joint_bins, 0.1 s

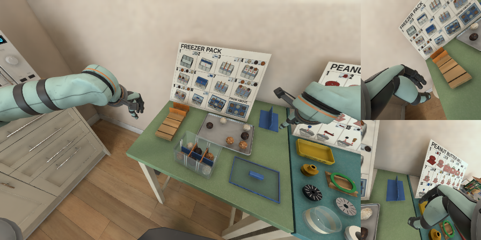R joints 108 75 -102 119 -147 97 -75, 523 -277 140, 21 14 -97, 53 -84 0, 26, tips 13 13 104, 13 65 106, 6 36 62. L joints 68 82 -50 128 89 -91 93, 478 244 155, 0 0 -100, -100 0 0, 18, tips 12 -24 105, 20 -55 105, 5 -54 105. Torso joints 234. Base. Camera 147 14 500, 68 15 -72, 19 -98 -3

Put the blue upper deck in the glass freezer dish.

129 127 128 128 128 129 128 82 128 128 128 128 128 128 128 128 128 127 129 129 128 128 130 127 58 128 128 128 128 128 128 128 128 128 128 129 118 131
